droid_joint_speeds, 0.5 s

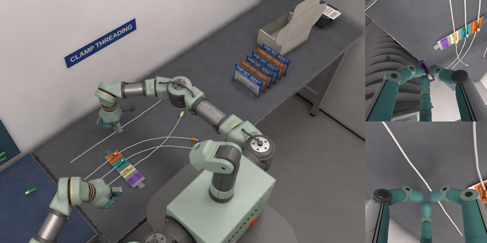R joints 88 9 -98 53 -117 95 82, 641 -78 39, 5 0 -100, -40 92 -2, 13, tips 0 -14 132, 13 7 133, -13 7 132. L joints 69 59 -54 135 -104 96 42, 341 155 169, -3 -52 -85, 100 -6 0, 10, tips 0 14 147, 9 -7 145, -10 -8 146. Torso joints 261. Base. Camera -203 421 1368, 40 -44 -81, -73 -68 2

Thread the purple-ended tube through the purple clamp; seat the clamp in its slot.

[-0.09, -0.09, -0.02, -0.23, 0.05, -0.01, -0.17, 0.91, 0.000, 0.000, 0.000, 0.000, 0.000, 0.000, 0.000, 0.000, 0.000, 0.00, 0.00, 0.00, 0.00, 0.00, 0.00, 0.00, 1.00, 0.000, 0.000, 0.000, 0.000, 0.000, 0.000, 0.000, 0.000, 0.000, 0.000, 0.000, 0.000, 0.000]
